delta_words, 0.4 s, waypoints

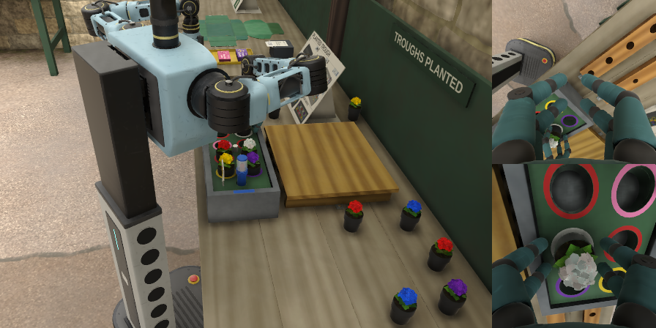R 10 738 1248, -13 99 -4, -98 -13 -13, 62, tips 19 -39 131, 19 39 131, -19 39 131, -19 -39 131. L -181 612 1451, 0 100 0, 53 0 85, 16, tips 18 16 131, 19 -16 131, -19 -16 131, -19 16 131. Base. Camera 862, 1 59 81, 100 -2 0

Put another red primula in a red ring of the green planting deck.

R right 6 up 58 near 6 open 1t500500500i500500500m500500500r500499500 L tipaway 0 open 1t500500500i500500500m500500500r500501500 B500500500
